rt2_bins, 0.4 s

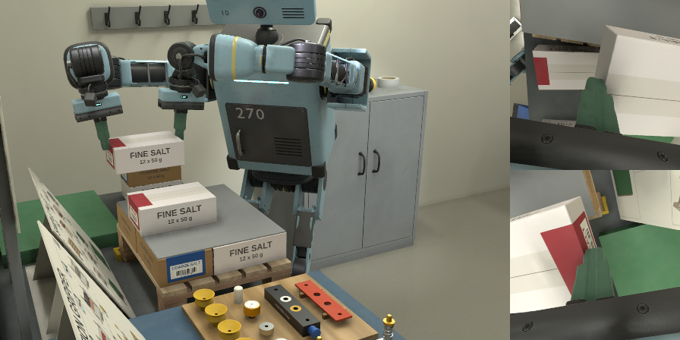R 601 -264 1071, -6 10 -99, 65 -75 -12, 0. L 468 -126 1071, 7 -8 -99, 66 -74 11, 0. Base. Camera 1786 523 1453, -90 -30 -31, -31 95 -1

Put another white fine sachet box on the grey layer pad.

0 128 128 128 128 128 128 255 128 128 128 128 128 128 254 158 146 136
